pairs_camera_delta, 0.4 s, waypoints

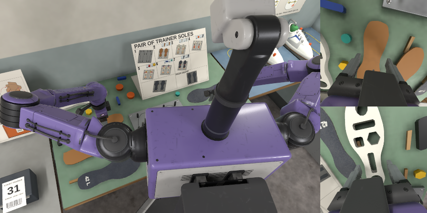R 287 -4 1182, -11 50 86, 38 82 -43, 75. L -277 66 1107, -5 61 79, 40 74 -54, 75. Base. Camera 968, 5 -61 -79

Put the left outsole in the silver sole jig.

R: position x=+0 y=+0 z=+0 | L: position x=-6 y=+13 z=+19 rotation rx=-0.2 ry=-0.3 rz=+0.3 | base forward=+0 left=+0 turn_left=+0.0
